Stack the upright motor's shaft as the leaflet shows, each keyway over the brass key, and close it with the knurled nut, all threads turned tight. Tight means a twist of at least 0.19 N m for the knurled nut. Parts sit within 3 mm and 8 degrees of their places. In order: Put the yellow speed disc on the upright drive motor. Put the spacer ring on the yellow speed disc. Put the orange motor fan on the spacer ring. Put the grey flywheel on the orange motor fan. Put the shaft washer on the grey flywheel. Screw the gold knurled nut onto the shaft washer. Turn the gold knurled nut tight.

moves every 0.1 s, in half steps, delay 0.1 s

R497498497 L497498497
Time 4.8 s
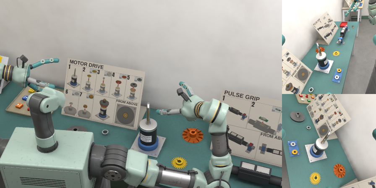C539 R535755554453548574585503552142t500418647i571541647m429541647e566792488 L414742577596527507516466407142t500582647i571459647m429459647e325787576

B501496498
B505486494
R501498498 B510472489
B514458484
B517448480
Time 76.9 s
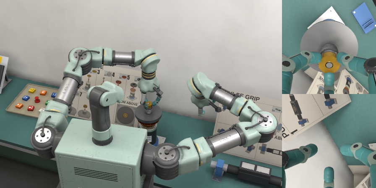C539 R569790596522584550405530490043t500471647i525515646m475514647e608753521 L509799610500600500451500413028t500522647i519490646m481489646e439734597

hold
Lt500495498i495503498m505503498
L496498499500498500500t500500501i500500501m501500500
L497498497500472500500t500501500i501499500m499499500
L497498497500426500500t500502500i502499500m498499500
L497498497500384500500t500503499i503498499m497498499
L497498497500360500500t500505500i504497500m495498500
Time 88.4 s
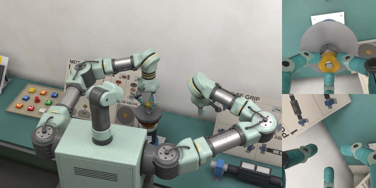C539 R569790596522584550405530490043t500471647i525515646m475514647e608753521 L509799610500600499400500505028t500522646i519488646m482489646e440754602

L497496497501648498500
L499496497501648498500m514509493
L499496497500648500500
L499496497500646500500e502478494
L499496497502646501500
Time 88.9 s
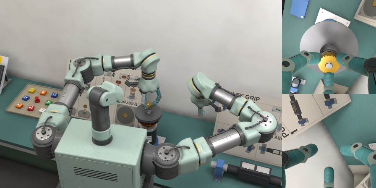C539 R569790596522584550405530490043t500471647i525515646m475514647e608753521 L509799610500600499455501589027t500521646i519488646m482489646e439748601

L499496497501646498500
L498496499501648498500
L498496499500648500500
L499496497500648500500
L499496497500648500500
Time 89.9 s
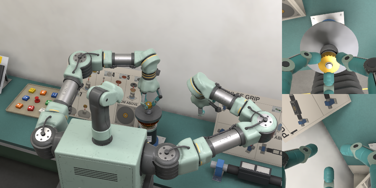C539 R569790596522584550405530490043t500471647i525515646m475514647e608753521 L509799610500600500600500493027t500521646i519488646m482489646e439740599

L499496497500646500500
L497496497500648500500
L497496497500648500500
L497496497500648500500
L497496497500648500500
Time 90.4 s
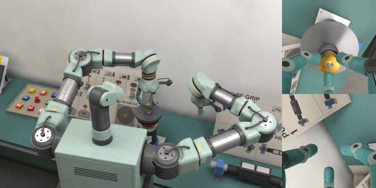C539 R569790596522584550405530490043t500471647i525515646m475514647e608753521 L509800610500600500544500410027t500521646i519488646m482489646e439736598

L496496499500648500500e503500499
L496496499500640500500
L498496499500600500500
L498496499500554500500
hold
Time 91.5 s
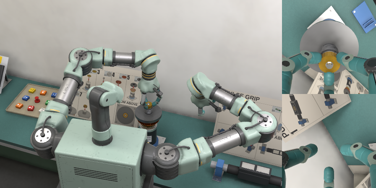C539 R569790596522584550405530490043t500471647i525515646m475514647e608753521 L509800610500600500450500413027t500522647i519489646m482489646e439735597

L497496497501402498500t500502500i502499500m498499500
L497498497500366500500t500503499i503498500m497499499
L497498497500352500500t500504499m496499499
L499498497500348500500
L499498497500346500500t500502500m498499500
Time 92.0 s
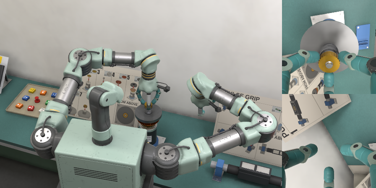C539 R569790596522584550405530490043t500471647i525515646m475514647e608753521 L509799610500600500513500401036t500526646i522487646m478487646e439735598

L497498497500346500500i501500500
L496498499500346500500e500524506
L496498499501348498500
L496498499501348498500i501499500m499499500
L497498497500348500500
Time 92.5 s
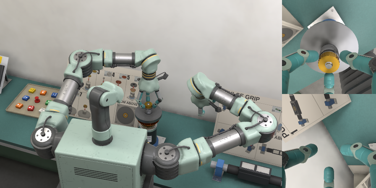C539 R569790596522584550405530490043t500471647i525515646m475514647e608753521 L509799610499600500594501466039t500528646i524486646m476487646e439738599

L497498497500346500500
L497498497500346500500
L498496499500346500500
L496496499500346500500
L496498499500346500500e505528506
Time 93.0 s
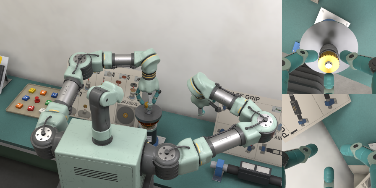C539 R569790596522584550405530490043t500471647i525515646m475514647e608753521 L509799610500600500573500568041t500528646i525486646m475486646e439742600

L497498497500348500500
L497498497500348500500
L497498497500348500500
L497496497500346500500
L497498497500346500500e507534504
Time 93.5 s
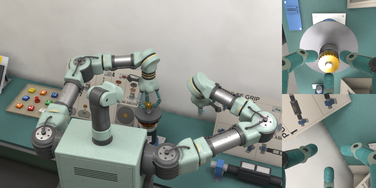C539 R569790596522584550405530490043t500471647i525515646m475514647e608753521 L509799610500600500473500596041t500528646i525486646m475486646e439747601

L498498499500346500500
L499498497500348500500
L498498499500356500500
L497498497500396500500
L497498497500442500500
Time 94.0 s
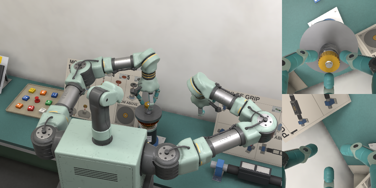C539 R569790596522584550405530490043t500471647i525515646m475514647e608753521 L509799610500600500402500520041t500528646i525486646m475486646e440753602

hold
hold
hold
hold
L496496499500502500500t500493500i494504500m506504500
L496496499500504500500t500499500i498501500m502501500
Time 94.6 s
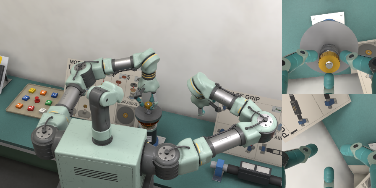C539 R569790596522584550405530490043t500471647i525515646m475514647e608753521 L509799610500600500400500495040t500528646i524486646m476486646e440754602

L496496499500506500500t500493498i491505497m509505497
L499498497501508498500t500501500i496502500m504502500
L499498497501516498500i500500501m502501501
L499498497500528500500t500496499i496503499m503502499
L496498499500562500500t500488496i488507494m512506494
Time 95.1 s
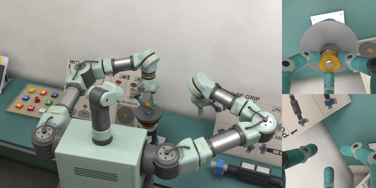C539 R569790596522584550405530490043t500471647i525515646m475514647e608753521 L509799610501600500400501501031t500525646i520488646m480489646e440754602

L497498497500596500500i486508493m513507493
L497498497500622500500t500490496
L497496497500630500500m513506494
L497496497500632500500i488509494m513505494e499480496
L496496499501634498500
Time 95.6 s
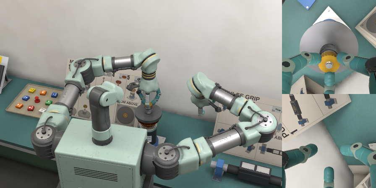C539 R569790596522584550405530490043t500471647i525515646m475514647e608753521 L509799610500600499426500567027t500522646i518488646m481491645e439750601

L496498499501634498500t500489495i486510492m516506492
L496496499500634500500t500490496i487509493m514505493
L496496499500634500500t500488495i485510492m516507492
L499496497500634500500t500487494i483512490m519508490
L499496497501634498500t500486493i482512489
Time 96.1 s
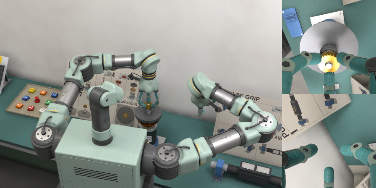C539 R569790596522584550405530490043t500471647i525515646m475514647e608753521 L509800610499600499512501599027t500522646i518488646m481490645e439745600

L497496497501632498500
L496496499501618498500t500487494i482513489m519508490
L496496499500602500500e505494497
L496496499500590500500t500492497i488509494m513504494
L498496499500586500500t500491496i488510493m515504493
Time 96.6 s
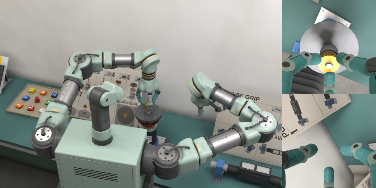C539 R569790596522584550405530490043t500471647i525515646m475514647e608753521 L509800610499600499583501556026t500522645i517488645m481491645e439741599

L498496499500586500500t500489496i487513492m518503492
L498496499501584498500t500488494i486516490m521503490
L496496499503584499500t500488494i486518489m523502489
L496496499501584498500i486520489m524500489
L496496499500586500500i488521490m525499490
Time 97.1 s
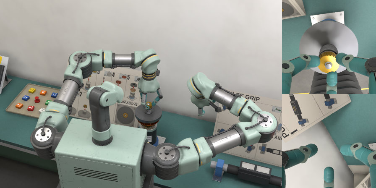C539 R569790596522584550405530490043t500471647i525515646m475514647e608753521 L509800610500600500600500499026t500520645i515484645m479495645e439740599

L498496499500584500500i488522490m525497490
L498496499500570500500i490524490m526497490
L499496497500552500500t500485494i494523491m522502490
L500496500503538499500i495526491
L502496501503532499500i495527490m519500491
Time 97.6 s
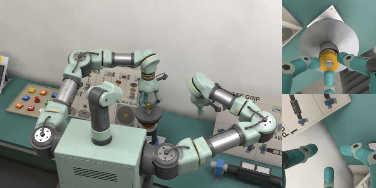C539 R569790596522584550405530490043t500471647i525515646m475514647e608753521 L508800609499600499588500452025t500523645i512483645m484491644e439738598

L504496501503530499500
L504496501500530500500
L504496501500530500500t499484493i495528490m518498493
L504496501501532498500
L506496502503532499500t499484493m519496493
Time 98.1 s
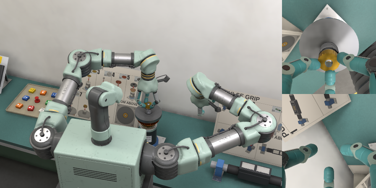C539 R569790596522584550405530490043t500471647i525515646m475514647e608754521 L508800610499600499577500436025t500522646i510482644m484492644e439737598

L499498496500492500500t499484493m515502493
Lt499483493i499527492m509507495
Lt499483492i500527492m508509495
Lt499483492m505509496
hold
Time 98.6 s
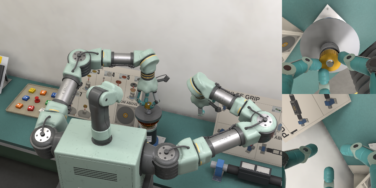C539 R569790596522584550405530490043t500471647i525515646m475514647e608753521 L507800610499600499578500437024t500524646i509484644m492485643e438737598

Lt499490496i497514496m503505498
L502496494t500499500i500501500m501500500
L502486494t500501500i501499500m499499500
L499468496505500497500t500503500i503499500m498499500
L491450501515500486500t500504500i504500500m497499500
L477440512535498469500t500507500i510498501m490497501
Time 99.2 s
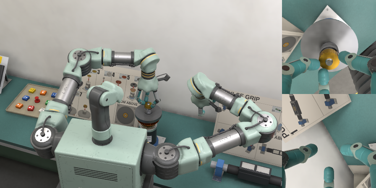C539 R569790596522584550405530490043t500471647i525515646m475514647e608753521 L508797610500600501578500437029t500526646i511481644m490483644e439736598

L459442529554498454500t500512500i517497502m482496502
L441448547568498444500t500508500i517499502m482498502
L425460567566500449500
L411478592554498469500i506501500m493500501
L401496609536496492500t500501500i503501500
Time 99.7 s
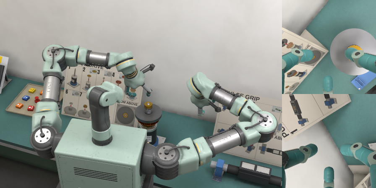C539 R569790596522584550405530490043t500471647i525515646m475514647e608753521 L499787620530587539578501438057t500537646i530480646m470481646e414732600

L398512619522494509500i502501500
L404518613514496515500
L415518597510496514500m499500500
L434514570508498509500
L460506540
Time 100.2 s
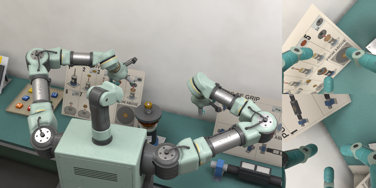C539 R569790596522584550405530490043t500471647i525515646m475514647e608754521 L480789643525582552579513441059t500538646i532481646m468481646e397736599

hold
hold
hold
hold
hold
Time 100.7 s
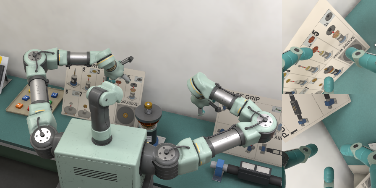C539 R569790596522584550405530490043t500471647i525515646m475514647e608753521 L476790646524581553579515441060t500538646i532481646m467481646e394737598

hold
hold
hold
hold
hold
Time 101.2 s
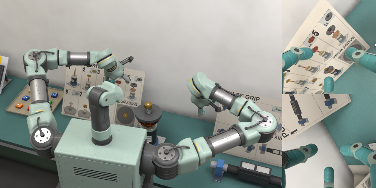C539 R569790596522584550405530490043t500471647i525515646m475514647e608753521 L476790646524581553579515441060t500538646i532481646m467481646e394737598

hold
hold
hold
hold
hold
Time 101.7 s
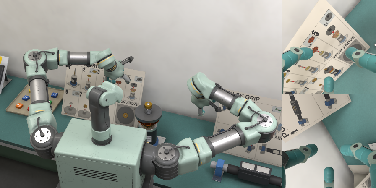C539 R569790596522584550405530490043t500471647i525515646m475514647e608753521 L477790646524581553579515441060t500538646i532481646m467481646e394737598

done
